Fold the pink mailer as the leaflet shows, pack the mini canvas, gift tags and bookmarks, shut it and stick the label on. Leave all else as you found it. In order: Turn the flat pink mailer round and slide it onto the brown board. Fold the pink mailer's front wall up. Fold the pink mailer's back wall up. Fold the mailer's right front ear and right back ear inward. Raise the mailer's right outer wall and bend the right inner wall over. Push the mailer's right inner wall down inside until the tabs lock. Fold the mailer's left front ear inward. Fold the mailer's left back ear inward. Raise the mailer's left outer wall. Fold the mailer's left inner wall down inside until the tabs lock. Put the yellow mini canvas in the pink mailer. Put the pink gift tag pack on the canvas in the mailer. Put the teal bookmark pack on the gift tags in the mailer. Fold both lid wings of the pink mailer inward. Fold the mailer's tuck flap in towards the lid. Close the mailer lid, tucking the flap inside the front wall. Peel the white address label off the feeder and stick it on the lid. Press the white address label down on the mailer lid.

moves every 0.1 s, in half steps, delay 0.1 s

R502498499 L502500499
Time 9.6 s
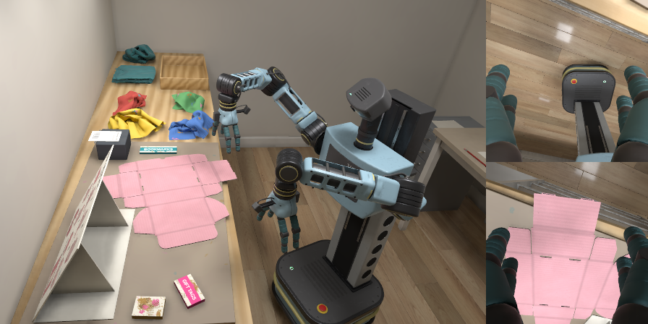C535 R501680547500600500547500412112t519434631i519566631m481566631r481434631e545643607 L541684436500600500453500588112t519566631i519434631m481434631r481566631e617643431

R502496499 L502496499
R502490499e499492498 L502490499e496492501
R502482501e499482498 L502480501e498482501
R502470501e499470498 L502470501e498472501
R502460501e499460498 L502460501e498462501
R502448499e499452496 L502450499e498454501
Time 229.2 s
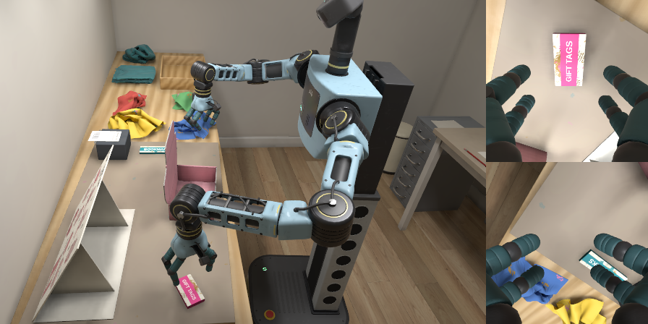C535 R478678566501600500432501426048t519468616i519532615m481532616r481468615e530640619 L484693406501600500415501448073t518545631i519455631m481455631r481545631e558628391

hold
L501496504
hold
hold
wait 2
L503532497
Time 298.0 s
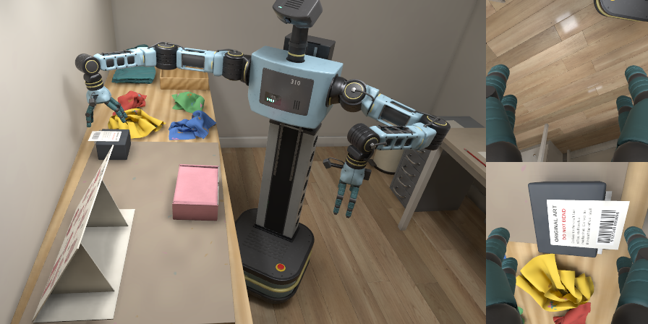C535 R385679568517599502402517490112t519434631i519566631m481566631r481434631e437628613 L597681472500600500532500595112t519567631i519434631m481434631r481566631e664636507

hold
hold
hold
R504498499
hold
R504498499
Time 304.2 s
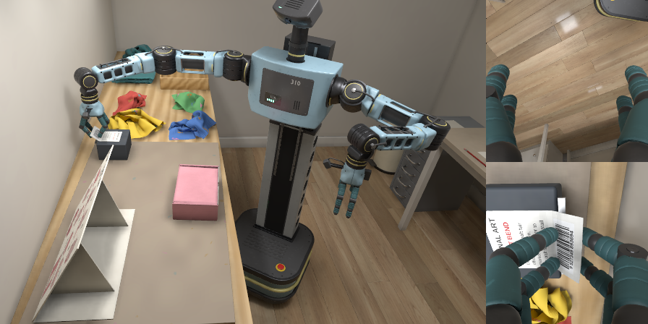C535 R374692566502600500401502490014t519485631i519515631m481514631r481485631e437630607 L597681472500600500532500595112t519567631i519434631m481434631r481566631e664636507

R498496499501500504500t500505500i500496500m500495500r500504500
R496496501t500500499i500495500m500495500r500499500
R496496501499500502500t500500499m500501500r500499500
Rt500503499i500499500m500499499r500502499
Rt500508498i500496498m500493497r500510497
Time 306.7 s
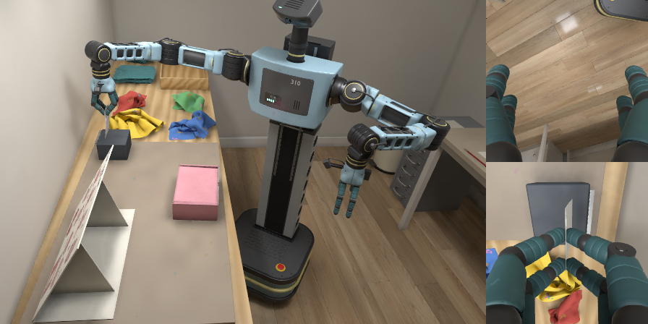C535 R388665566500600499401499488000t519493630i519505629m481505629r481493629e439626620 L597681472500600500532500595112t519567631i519434631m481434631r481566631e664636507

R552482422502430499500
R558494412502420499500
R563500409500418500500e493488456
R567504409499418498500
R571502415503418497500i500492496m500490495
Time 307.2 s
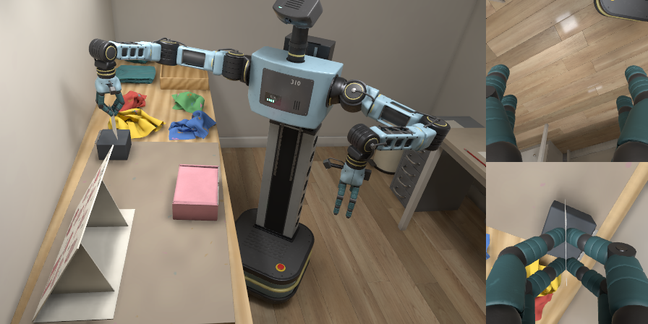C535 R397662552500600501416500446000t519493630i519505629m481505629r481493629e438624614 L597681472500600500532499595112t519567631i519434631m481434631r481566631e664636507

R574504420507418496500
R579504423512418497500
R585504427513418496500
R588504430515418496500
R591504434517420495500
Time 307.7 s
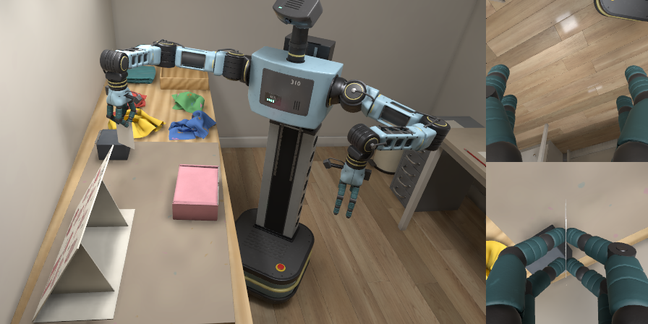C535 R414663533500600507466507406000t519493630i519505629m481505629r481493629e437622600 L597681472500600500532499595112t519567631i519434631m481434631r481566631e664636507

R592504438517420495500e509486424
R595504439518420497500
R592504446519420501500
R592506452520422505500e520482425
R591508457524424512500e527468428
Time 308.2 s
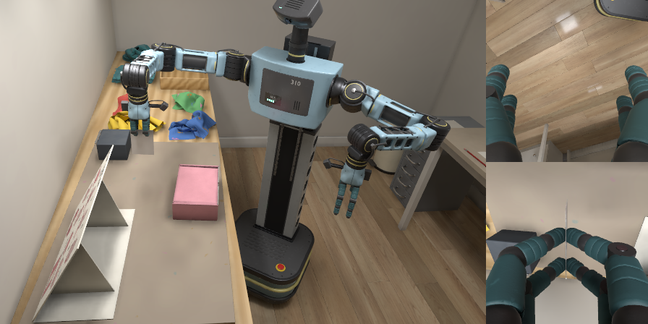C535 R433664521493598519522520405000t519493630i519505629m481505629r481493629e440620585 L597681472500600500532499595112t519567631i519434631m481434631r481566631e664636507

R589510463527426519500e534452425
R589510468528428525500e545438424
R588510472529428527500e555428425
R586510475529430527500e562436426
R586512479529430527500e562458426
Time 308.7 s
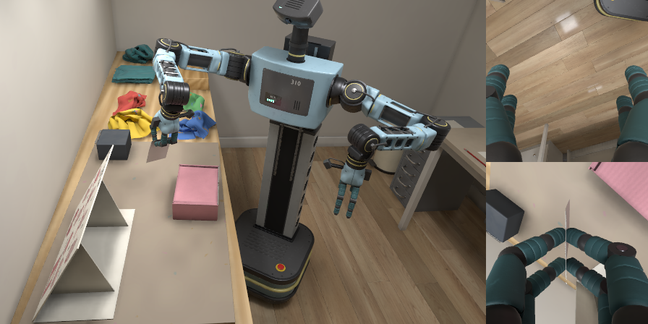C535 R450666513469591527559541431000t519493630i519505629m481505629r481493629e446611572 L598681472500600500532499595112t519567631i519434631m481434631r481566631e665636507

R586514481527430529500e562474428
R591516482526430532500e573468429
R596520486522432539500e586470425
R604524491518436547500e598480421
R608528493511440551500e616486420
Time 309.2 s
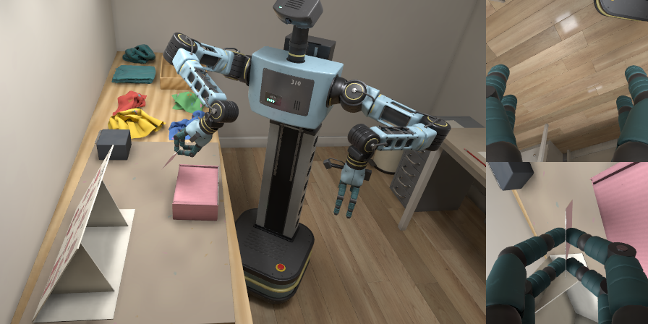C535 R468668509437575520570566475000t519493630i519505629m481505629r481493629e461602557 L598681472500600500532499595112t519567631i519434631m481434631r481566631e664636507

R603530497509444552500e627490427
R573522500504460536500e598494450
R538512503504478520500
hold
hold
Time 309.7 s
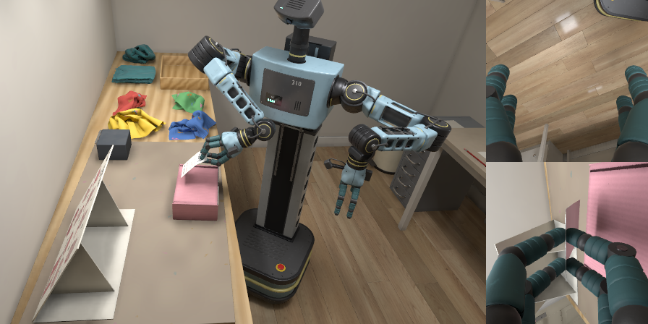C535 R485673507414550498550586501000t519493630i519505629m481505629r481493629e482600545 L598682472500600501532499595112t519567631i519434631m481434631r481566631e664636507

hold
R501498502
R498508501
R493526498
R491538498
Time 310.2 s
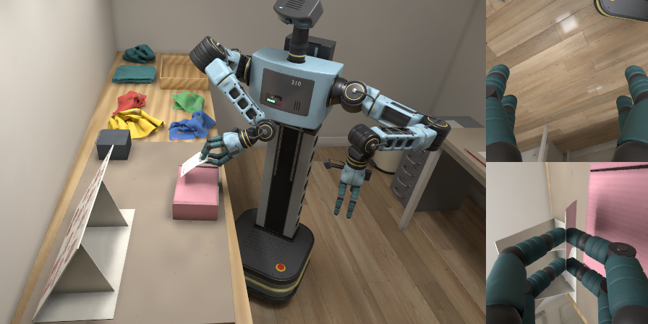C535 R485674507413550497550587502000t519493630i519505629m481505629r481493629e482601544 L598681472500600501532499595112t519567631i519434631m481434631r481566631e664636507

R492542500
R496536501
R499532502
R503526503
R509526504
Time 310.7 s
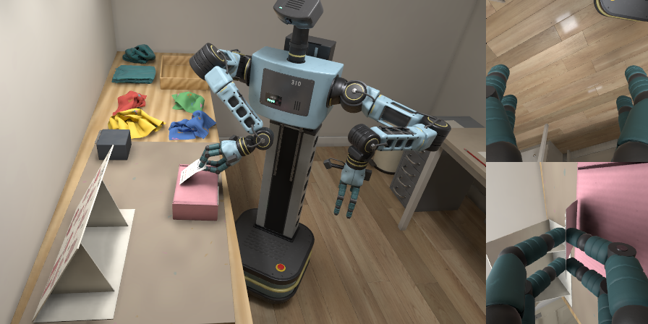C535 R484681506413550497550587502000t519493630i519505629m481505629r481493629e483605542 L598681472500600501532499595112t519567631i519434631m481434631r481566631e664636507

R516528504
R521534502
R522542504
R522548504
R516542504
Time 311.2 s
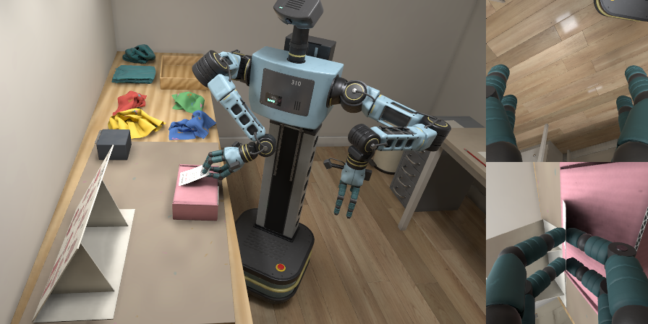C535 R487688506413550497550587502000t519493630i519505629m481505629r481493629e486610539 L598681472500600501532499595112t519567631i519434631m481434631r481566631e664636507

R509526504
hold
hold
hold
hold
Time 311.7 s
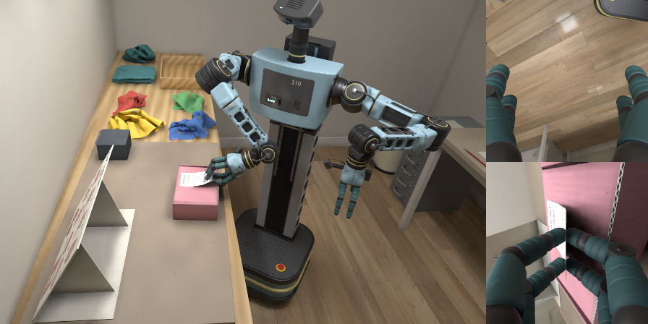C535 R490693507413550497550587502000t519493630i519505629m481505629r481493629e488615538 L598681472500600501532499595112t519567631i519434631m481434631r481566631e664636507

hold
R499500502
R497500503
hold
hold
R493496504500500479500t500505498i500494497m500493496r500509495e469478515
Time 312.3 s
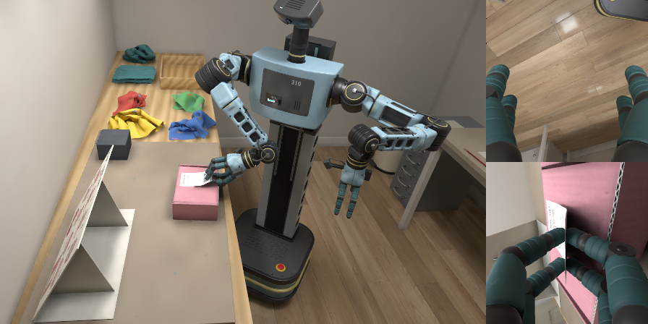C535 R490693507413550497550587502000t519493630i519505629m481504629r481493629e488615538 L598681472500600501532499595112t519567631i519434631m481434631r481566631e664636507

R488492503500500458500t500502499i500498499m500498499r500503499e434466532
R485490504502500441500t500499500i500501500m500501500r500499500e406458550
R483490505500500437500m500501500
R485490504502500435500t500497500i500503500m500503500r500497500
R486492502502500435500t500499500i500501500m500501500r500499500
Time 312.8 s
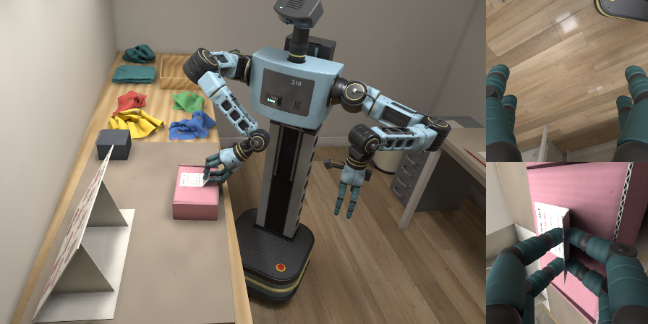C535 R488693507430572498571570503000t519491630i519506629m481505629r481491630e475609544 L598681472500600501532499595112t519567631i519434631m481434631r481566631e664636507

R486496502502500435500t500492500i500509500m500510500r500492500
R484500501500500435500t500493501i500508501m500511502r500494501
R484502501500500435500t500491501i500511502m500516502r500491501
R484504501502500435500t500494501m500515502
R484506503502500435500i500506501m500513501r500495500e438538572
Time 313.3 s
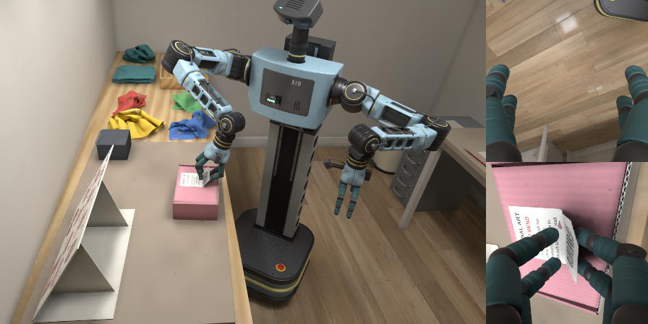C535 R486692507470595499595530504015t519483631i519515630m481516630r481485630e455610560 L598681472500600501532500595112t519567631i519434631m481434631r481566631e665636508

R486508502502500435500t500494500i500507500m500513500r500493500e450538565
R492508502500500444500t500494500i500507500m500512500r500494500e463538551
R499506502501502454500t500494500i500508500m500505500r500493501
R505504503500502471500t500495500i500509500m500499500r500494500
R507502502t500494500i500511499m500499500r500493500
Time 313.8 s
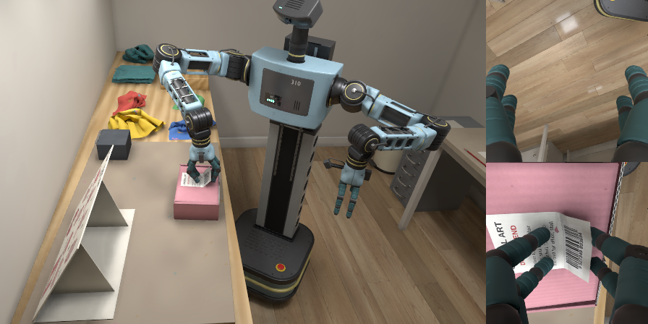C535 R485694507515599501599485504034t519475631i519525631m481532631r481476631e444618573 L597681472500600501532499595112t519567631i519434631m481434631r481566631e665636508

R511502503501500496500t500493500i500512499r500492500
R511502503501500502500t500490500i500515499m500502500r500489500
R511504503t500489501i500506500m500503500r500489501
R509504502t500488500i500503500m500506500r500487500
R507504502501500502500t500488501i500500501r500488501
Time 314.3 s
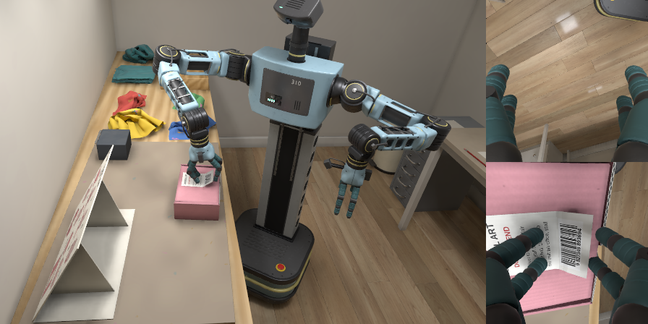C535 R487694507517599501598483504054t519467630i519537630m481533631r481468630e444619573 L598681472500600501532500595112t519567631i519434631m481434631r481566631e664636507

R505504503501500504500t500487500i500503501m500507500r500486500
R505504503t500489500r500488500
R507506504t500488499i500505500m500506500r500487499
R507506504499500502500t500490499r500489499
R507506504t500493500
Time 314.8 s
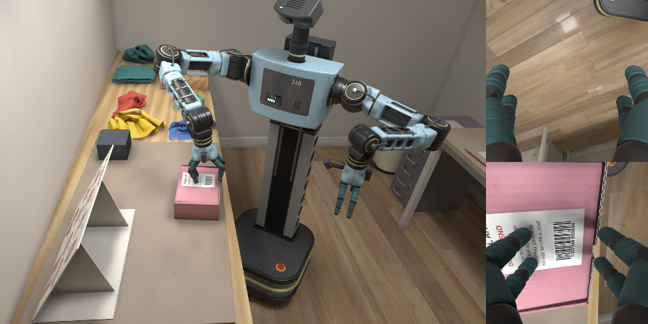C535 R489693507515599501599485504071t519454630i519541631m481540631r481456631e445618571 L598681472500600501532500595112t519567631i519434631m481434631r481566631e664636507

R503504503501500502500r500493500
Rt500504501i500496500m500496500r500505501
Rt500510501i500489500m500490500r500516501
Rt500515500i500483499m500483499r500524500
Rt500514500i500484499m500484499r500522499
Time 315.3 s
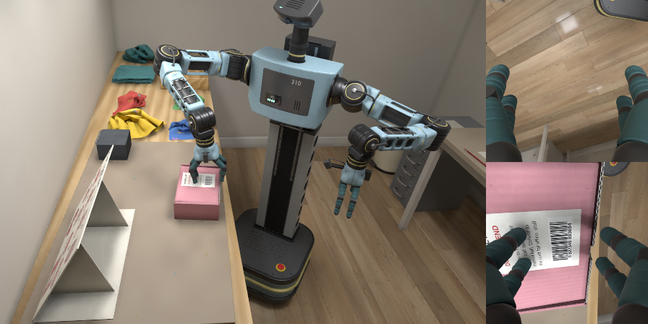C535 R489693507514599501599486504070t519453631i519539631m481539631r481453631e446618571 L598681472500600501532500595112t519567631i519434631m481434631r481566631e664636507

Ri500494499m500494499r500511499
Rt500494500i500514500m500514500r500489500
Rt500490500i500516501m500517501
Rt500488500m500514501
Rt500490500r500493500
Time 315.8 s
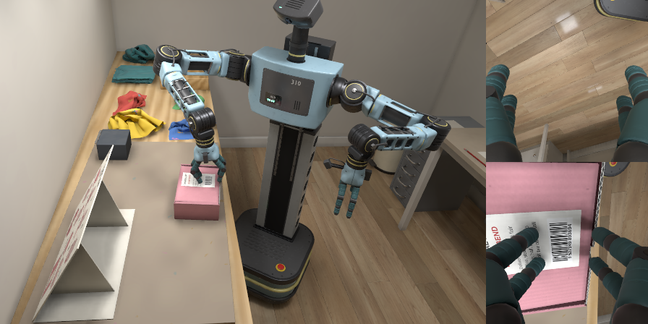C535 R490694507514599501599486504063t519460631i519539631m481539631r481462631e446618571 L598681472500600500532500595112t519567631i519434631m481434631r481566631e665636507

Ri500503500r500495500
R497500503t500501500i500496500m500496500r500503500
R492490502499500502500t500509500i500488499m500488499r500512499
R488484503499500504500t500518498i500475496m500475496r500526496
R488484503500500506500t500528495i500462489m500462489r500539489
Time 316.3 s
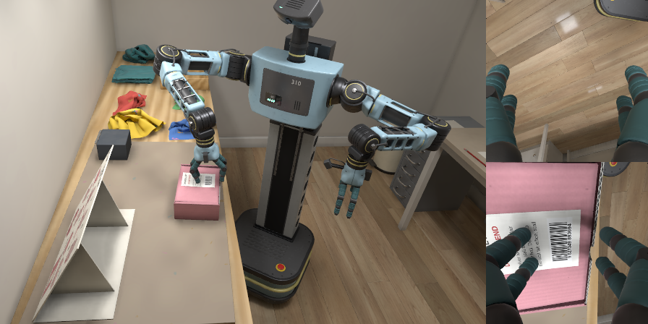C535 R489693507514599501599486504065t519458631i519539631m481539631r481461631e445618571 L598681472500600501532499595112t519567631i519434631m481434631r481566631e664636507

R488490503500498506500t500526494i500466489m500466489r500534489
R488496501500498506500t500493502i500513503m500513503r500487503
R486500502500500506500t500487504i500522507m500522507r500478507
R486502502500500508500
R486502502498500509500t500499501i500508502m500507502r500492502
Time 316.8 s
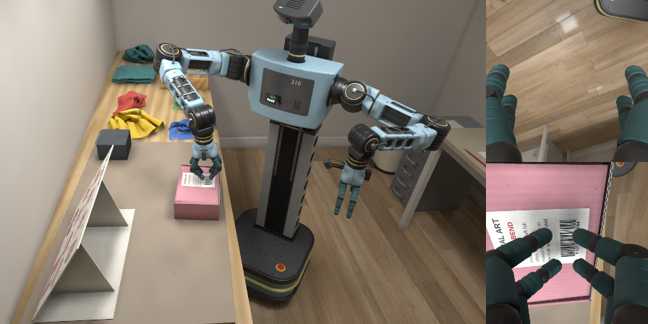C535 R486691507509600501600491504038t519471631i519524630m481525630r481476630e445616571 L598681472500600501532499595112t519567631i519434631m481434631r481566631e665636507

R486502502498500509500
R487500504498500509500t500505500i500496500m500496500r500504500
R487500504500500506500t500503499i500495499m500496499
R487502504500500506500t500510497i500484496m500485496r500515496
R484502503500500506500t500505500i500495500m500495500r500505500
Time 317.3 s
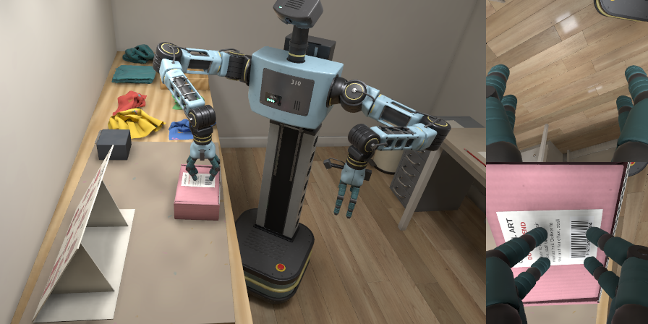C535 R484692507503600500600497504037t519473631i519526631m481526631r481474631e446616571 L598681472500600501532499595112t519567631i519434631m481434631r481566631e665636507

R484502503500500508500t500506499i500491498m500490498r500509498
R486502502500500508500t500499502i500501502m500501502r500498502
R488504503t500502500i500496500m500496500r500504500
R492508502499500504500t500513496i500481493m500481493r500519493
R495514504t500502500i500498500m500497500r500503500e503500495
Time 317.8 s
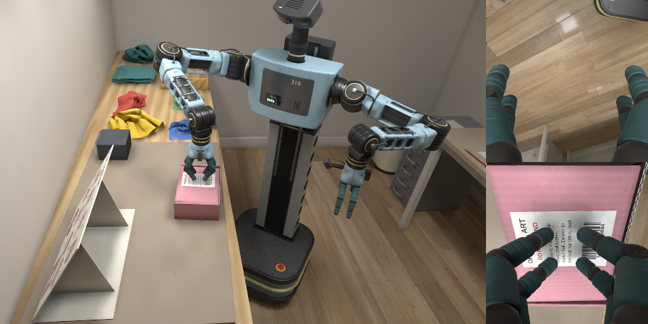C535 R481692507499600500600501504023t519479631i519518630m481518630r481481630e446615571 L598681472500600501532499595112t519567631i519434631m481434631r481566631e665636507

R499518502i500505501m500504501r500496501e504500493
R501516502i500511504m500511504r500490504
R501510502
Rt500499501
Rr500497501
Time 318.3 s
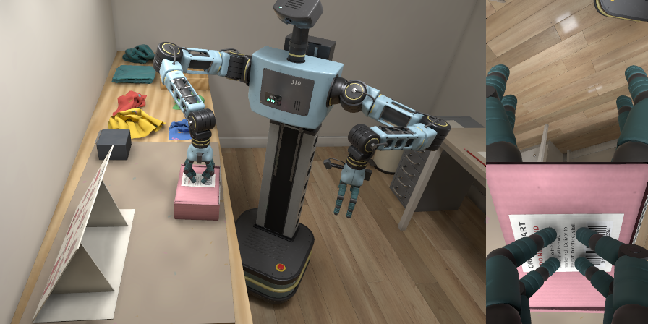C535 R480695507497600500600503504019t519482630i519517631m481517631r481484630e446615571 L598681472500600500532500595112t519567631i519434631m481434631r481566631e664636507

Rm500503501
Rr500497501
Rt500495501i500506501m500507501r500493501
Rt500490501i500511501m500512501r500488501
Rt500489501i500512500m500513500r500487501
Rt500490500i500511500m500512500r500488500
Rt500492500i500508500r500491500
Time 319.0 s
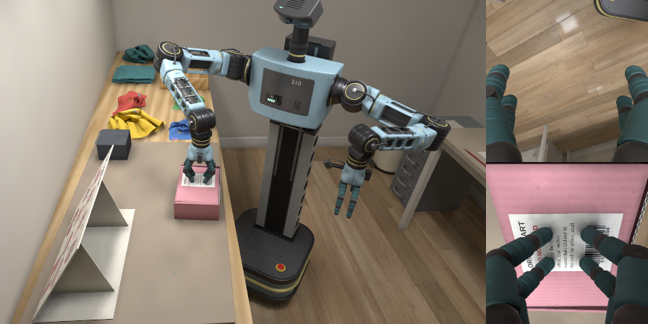C535 R480695507497600500600503504034t519476631i519525631m481526631r481475631e446615570 L598681472500600500532500595112t519567631i519434631m481434631r481566631e664636507

Ri500505500
Rt500502500i500498500m500498500r500503500
Rt500512497i500483496m500483496r500518496
Rt500522493i500469489m500469489r500533489
R499506502t500526490i500463482m500462483r500539482
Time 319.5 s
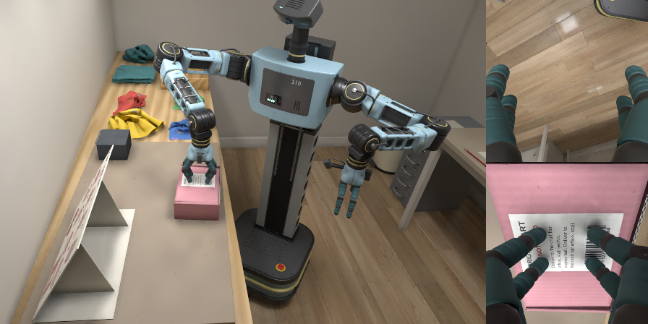C535 R480695507497600500600503504036t519474630i519526630m481527630r481473630e446615570 L598681472500600500532500595112t519567631i519434631m481434631r481566631e664636507

Rt500515495i500477490m500477490r500524490
R501502502t500484506i500521508m500519507r500480507
R501502504
R501506502
Rt500487503i500512503m500512503r500487503
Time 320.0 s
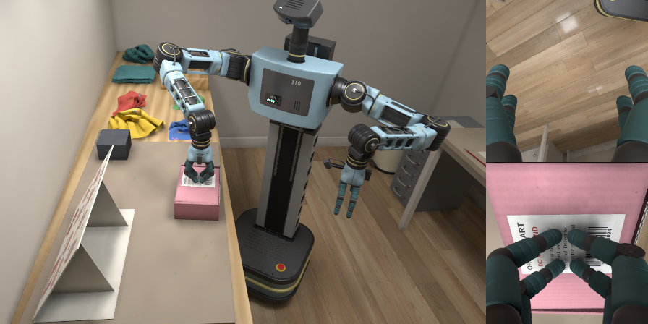C535 R480695507497600500600503504013t519484628i519514628m481515628r481486628e446616570 L598681472500600500532500595112t519567631i519434631m481434631r481566631e665636507

Rt500490502i500509502m500508502r500490502
R494510502t500490502i500509502m500509502r500490502
R497510503t500491502i500509502r500490502
R497508503t500489502i500512502m500512502r500488502
Rt500485501i500516501m500516501r500484501
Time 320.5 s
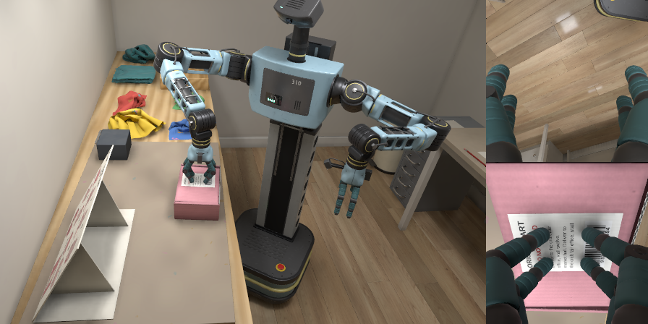C535 R480695507497600500600503504034t519474631i519524631m481524631r481475631e446615570 L598681472500600500532500595112t519567631i519434631m481434631r481566631e664637507

Rt500485500i500516500m500516500r500485500
R497508503i500514500m500513500r500488500
Rt500489499i500516499m500515499r500487499
R499506504t500490499i500515499m500514499r500487499
Ri500517498m500516498r500484498
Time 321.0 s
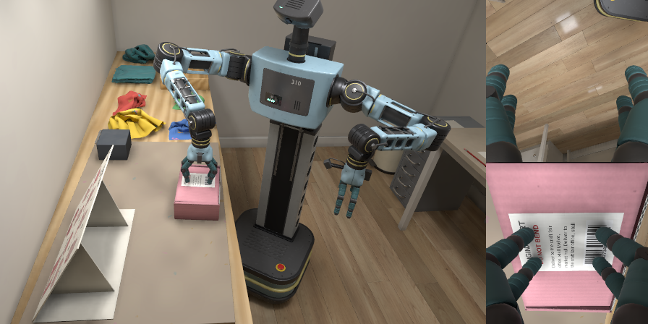C535 R480695507497600500600503504069t519456631i519541631m481541631r481460631e446616571 L598681472500600500532500595112t519567631i519434631m481434631r481566631e664636507

Rt500498500i500516498m500515498r500483498
Rt500499501i500514498m500514498r500484498
R499506502t500494501i500505500m500505500r500493500
Rt500493501i500497502m500498502r500502502
Rt500493500i500494502m500494502r500506502
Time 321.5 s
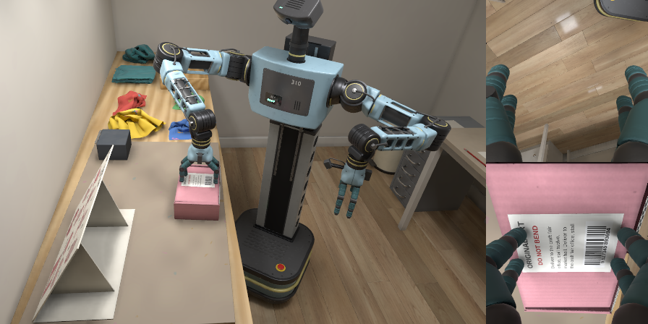C535 R480695507497600500600503504092t519450631i519559629m481558629r481441629e446615570 L598681472500600500532500595112t519567631i519434631m481434631r481566631e665636507

Rt500494500
hold
R495506504i500497501m500497501
Rt500504500i500491501m500491501r500507501
Rt500510501i500484502m500484502r500515502
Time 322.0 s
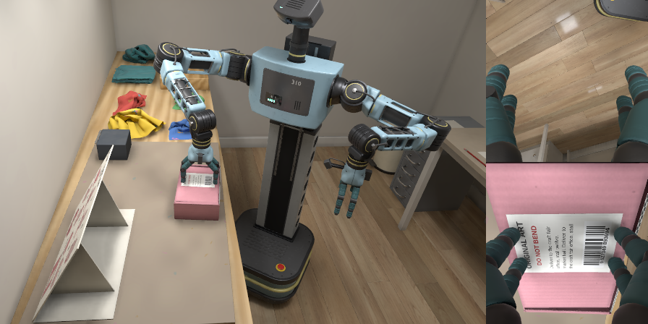C535 R481695507497600500600503504094t519445631i519555630m481555630r481446631e446616570 L598681472500600501532500595112t519567631i519434631m481434631r481566631e664636507

Rt500516501i500477501m500477501r500523501
Rt500512501i500483501m500483501r500519501
R499492504t500506501i500490501m500490501r500511501
R501454504t500504501i500493501m500493501r500508501
R509418510i500494501m500494501
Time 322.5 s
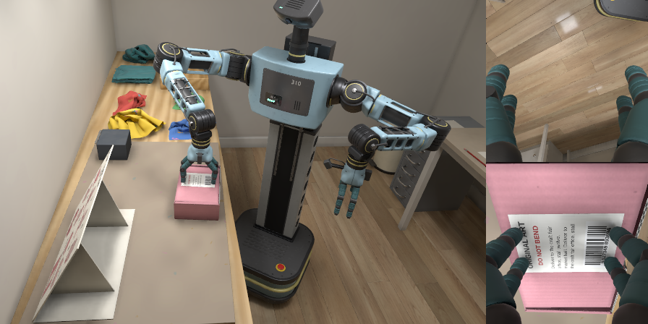C535 R480694507497600500600503504088t519448631i519551631m481551631r481447631e446615571 L598682472500600501532499595112t519567631i519434631m481434631r481566631e664636507

R531398522t500501500i500498501m500498501r500504501
R552402537t500491500i500510500m500510500r500490500e506454515
R572416546t500488499i500515499m500515499r500485499
R582426553t500491499i500512499m500512499r500488499
R587434556t500491499i500512499m500512499r500488499
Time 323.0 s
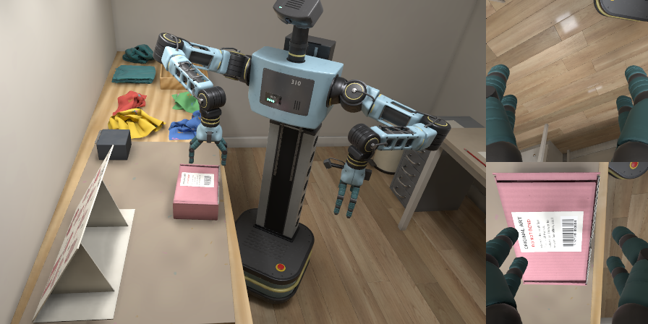C535 R491675514497600499600503504102t519440631i519558632m481558632r481442632e447606574 L598681472500600501532499595112t519567631i519434631m481434631r481566631e664636507

R580444552
R552462537
hold
R509494510
hold
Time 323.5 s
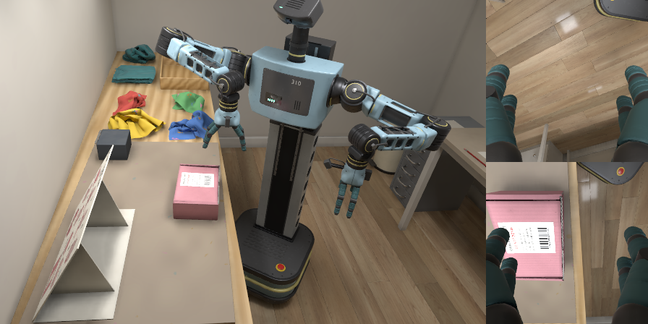C535 R501667520497600500600503504112t519434631i519566631m481566631r481434631e448602574 L598681472500600501532499595112t519567631i519434631m481434631r481566631e664636507

hold
hold
hold
hold
hold
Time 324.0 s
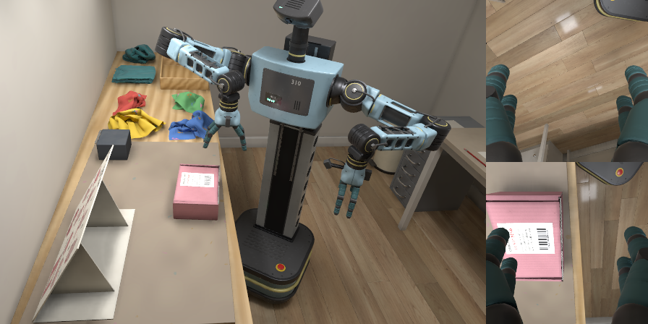C535 R501667520497600500600503504112t519434631i519566631m481566631r481434631e449602574 L598681472500600501532499595112t519567631i519434631m481434631r481566631e664636507

hold
hold
hold
hold
hold
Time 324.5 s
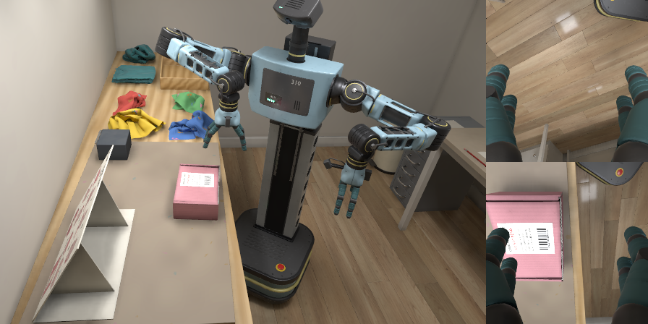C535 R501667520498600500600502504112t519434631i519566631m481566631r481434631e449602574 L598681472500600501532499595112t519567631i519434631m481434631r481566631e664636507

done
